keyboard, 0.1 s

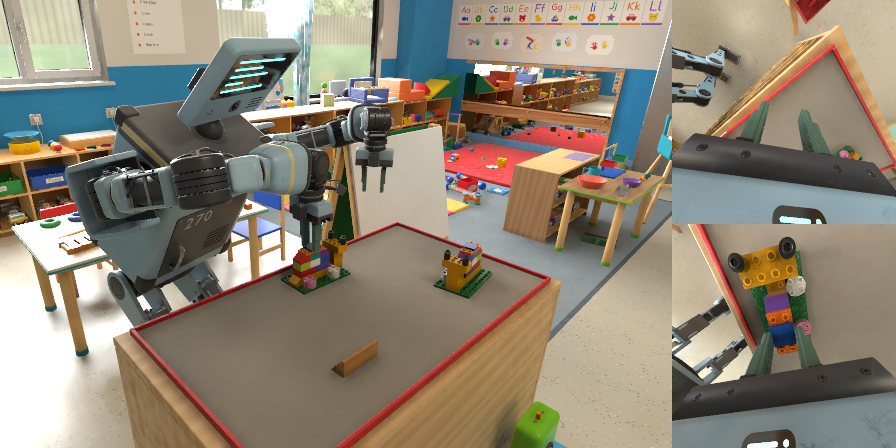R -54 488 1044, 1 100 0, 68 0 -73, 31. L 123 433 1342, 0 100 -1, 99 0 -15, 42. Base. Camera 598, 1 38 92, 100 -2 0

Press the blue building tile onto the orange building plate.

R> z15
